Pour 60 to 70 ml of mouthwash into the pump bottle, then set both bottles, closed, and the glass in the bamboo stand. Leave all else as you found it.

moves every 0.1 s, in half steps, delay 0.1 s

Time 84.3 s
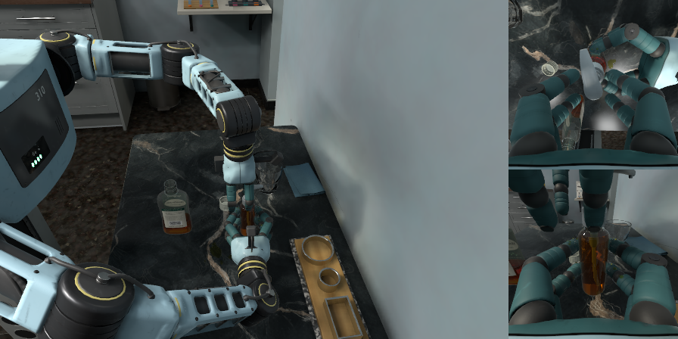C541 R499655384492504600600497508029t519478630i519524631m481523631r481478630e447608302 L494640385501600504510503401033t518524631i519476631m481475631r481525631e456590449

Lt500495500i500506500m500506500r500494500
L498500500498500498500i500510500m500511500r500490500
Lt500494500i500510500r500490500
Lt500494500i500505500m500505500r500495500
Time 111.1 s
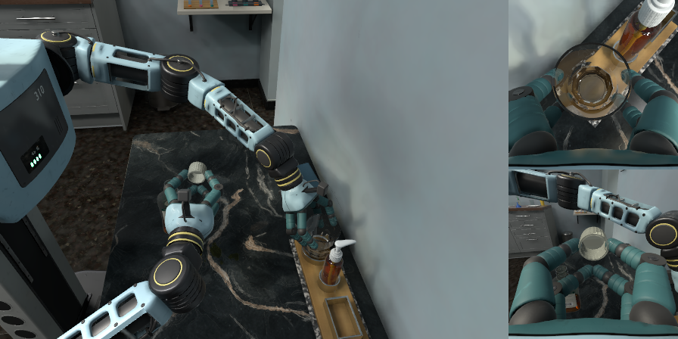C541 R473618373501500600600500499028t519479631i519523631m481506626r481494626e408634281 L540659376549578460436501423070t519542631i519456631m481462631r481534631e455598445

L498498502
hold
hold
hold
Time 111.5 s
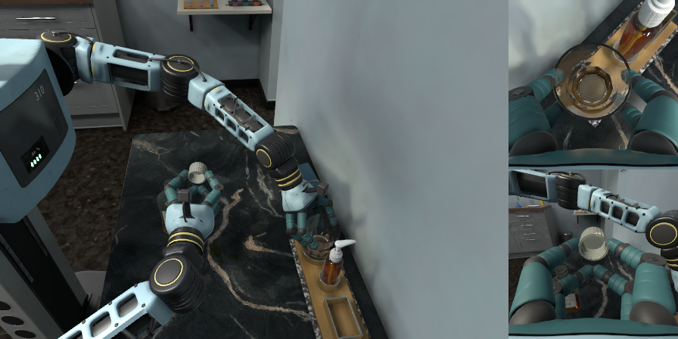C541 R474618373501500600600500499028t519479631i519523631m481506626r481494626e408634281 L540659376549578460436501423070t519542631i519456631m481462631r481535631e455598445

hold
hold
hold
Lt500491500i501514500m501510499r501492499
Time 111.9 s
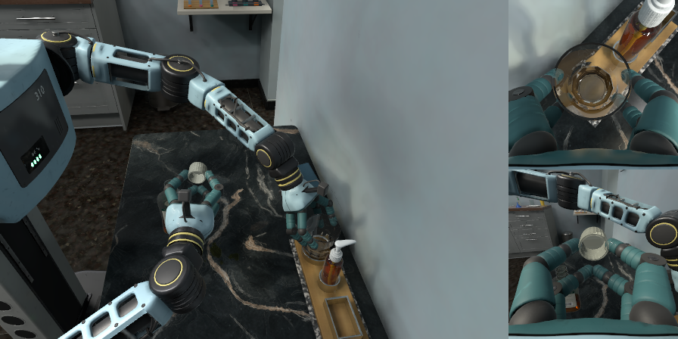C541 R474618373501500600600500499028t519479631i519523631m481506626r481494626e408634281 L540659376549578460436501423070t519542631i519456631m481462631r481535631e455598445

Lt500499500i500501500m500501500r500499500
Ri501475490 L496496502t500502500i500498500m500498500r500502500
Lt500504500i500496500m500496500r500504500
L496496502t500509500i500491500m500488500r500514500
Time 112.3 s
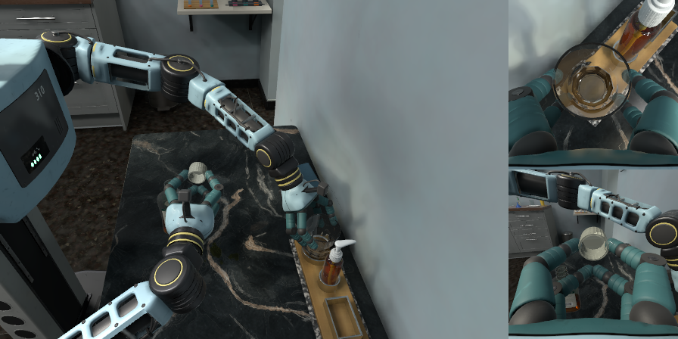C541 R474618373501500600600500499028t519479631i519523631m481506626r481494626e408634281 L540659376549578460436501423075t519544631i519454631m481460631r481536631e455598445

L494494504t500515500i500484500m500481500r500524499
L490488506t500510500i500487500m500485500r500518500
L486478510t500504500i500495500m500492499r500510499
L476462520i500503500
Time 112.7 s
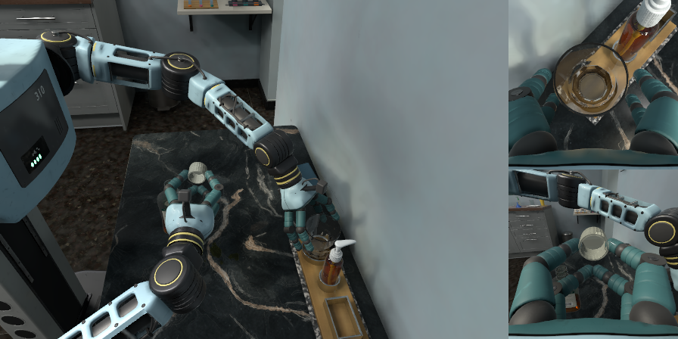C541 R474618373501500600600500499028t519479631i519523631m481506626r481494626e408634281 L539658376549578461436502423101t519557631i519440631m481445632r481556631e455597446

L464442528498500500500
L450420534494508506500
L438404534486516512500
L428392530476530520500e478474584
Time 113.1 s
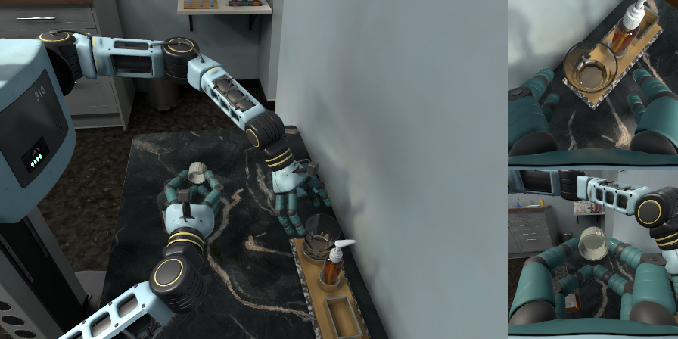C541 R474618373501500600600500499028t519479631i519523631m481506626r481494626e408634281 L533647381547577458434499425096t519556631i519444631m481444631r481556631e454591457

L422386524468540524500
L416384520460548522500
L410388518452550516500
L402396520444550506500
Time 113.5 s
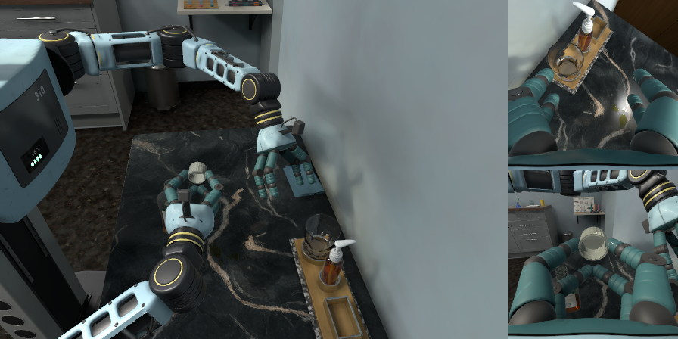C541 R474618373501500600600500499028t519479631i519523631m481506626r481494626e408634281 L519627385526572435420478444096t519556631i519444631m481444631r481556631e449588472

L394406522438548496500
L382428524434544482500
L372452526430540470500e414578574
L370482526432532458500e400584568
